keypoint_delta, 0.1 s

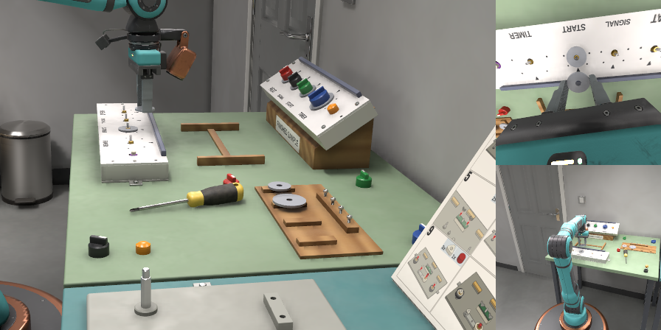R -207 354 1473, 1 100 -1, -34 1 94, 41. Base. Camera 448, 1 31 95, 100 -4 0

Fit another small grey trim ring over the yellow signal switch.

R465497547496502513502500493 B500500500
